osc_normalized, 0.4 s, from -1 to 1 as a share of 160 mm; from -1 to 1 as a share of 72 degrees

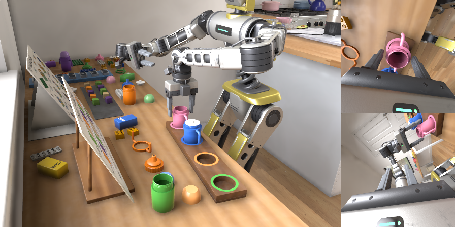R 406 -76 229, -30 95 -1, -25 -9 -96, 34. L 371 149 83, 0 -1 -100, -100 3 0, 76. Base. Camera 821 1077 543, -37 -83 -42, -92 40 1

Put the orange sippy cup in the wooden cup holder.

[-0.015, -0.300, -0.068, -0.257, -0.081, 0.007, 0.37, 0.037, -0.142, 0.364, -0.023, -0.011, 0.035, -0.38, 0.000, 0.000, 0.000]
